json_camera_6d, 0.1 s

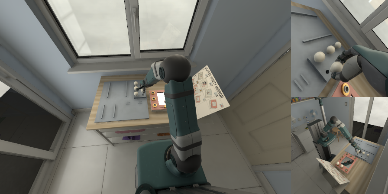R -22 -63 904, 0 61 79, -30 -75 59, 33, tips 15 22 124, 24 69 125, 7 70 125. Base. Head -5 52. Camera 1528, 0 -62 -79
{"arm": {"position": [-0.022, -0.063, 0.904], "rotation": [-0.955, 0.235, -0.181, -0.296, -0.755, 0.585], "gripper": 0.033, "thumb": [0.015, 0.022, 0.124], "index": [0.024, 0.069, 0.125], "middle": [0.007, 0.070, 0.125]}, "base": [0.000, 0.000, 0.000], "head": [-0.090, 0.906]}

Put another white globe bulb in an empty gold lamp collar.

{"arm": {"position": [0.007, -0.083, 0.884], "rotation": [-0.970, 0.194, -0.149, -0.245, -0.766, 0.594], "gripper": 0.018, "thumb": [0.017, 0.037, 0.121], "index": [0.023, 0.061, 0.123], "middle": [0.006, 0.064, 0.123]}, "base": [0.000, 0.000, 0.000], "head": [-0.090, 0.906]}
